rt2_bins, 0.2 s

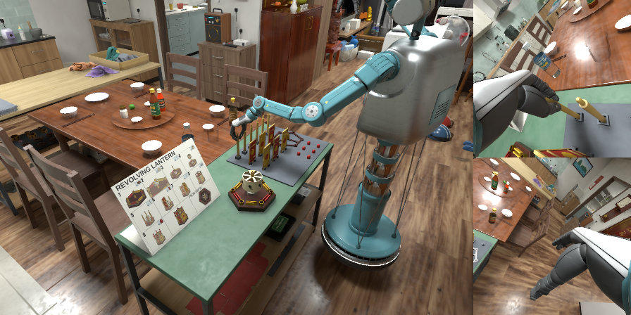R 460 -109 691, 0 0 -100, 100 0 0, 96, tips 15 -12 123, 21 106 124, 4 106 125. L 522 579 143, 2 3 -100, -57 -82 -4, 5, tips 16 -41 124, 21 -61 127, 3 -60 126. Base. Camera -550 1433 927, 65 -51 -55, -62 -79 0

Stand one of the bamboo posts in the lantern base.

0 128 128 128 128 128 128 0 128 128 128 128 128 128 128 128 128 127 129 140 128 128 128 255 128 128 128 128 128 128 128 128 128 128 128 128
